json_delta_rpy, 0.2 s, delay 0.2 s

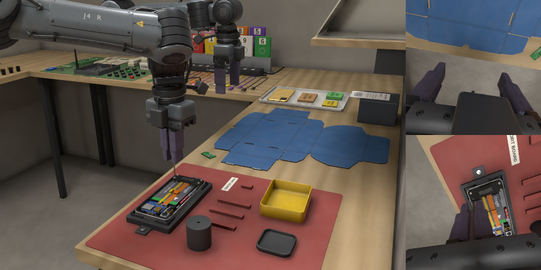R 364 -116 81, 0 0 -100, 99 -16 0, 12. L 330 260 140, 0 0 -100, 0 -100 0, 94. Base. Camera 765 -754 426, -42 83 -37, 89 45 -2

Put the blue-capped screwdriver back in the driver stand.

{"right": {"position": {"x": 5.5, "y": -6.8, "z": 5.0}, "rotation": {"roll": 0.1, "pitch": 0.5, "yaw": -17.5}, "grip": 0.00}}
